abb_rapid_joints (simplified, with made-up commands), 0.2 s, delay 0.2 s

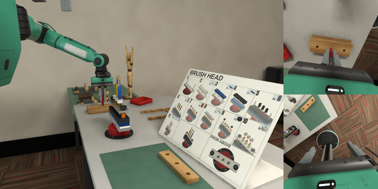R joints 98 38 -59 123 -64 115 -87, 396 -151 453, 0 0 -100, 0 -100 0, 110. L joints 96 107 -121 114 77 -68 -57, 314 596 69, 0 0 -100, -93 -37 0, 12. Torso joints 686. Base. Camera 574 -591 381, -4 97 -24, 100 4 -1
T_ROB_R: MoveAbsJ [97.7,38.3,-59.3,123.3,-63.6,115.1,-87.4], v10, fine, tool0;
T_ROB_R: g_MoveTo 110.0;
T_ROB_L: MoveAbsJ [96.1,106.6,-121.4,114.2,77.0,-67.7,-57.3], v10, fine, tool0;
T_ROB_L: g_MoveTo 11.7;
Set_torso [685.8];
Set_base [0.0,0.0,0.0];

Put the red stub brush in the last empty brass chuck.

T_ROB_L: MoveAbsJ [96.5,108.7,-114.5,117.5,80.1,-74.1,-57.6], v200, fine, tool0;
T_ROB_L: g_MoveTo 0.0;
Set_base [0.0,-0.1,0.0];
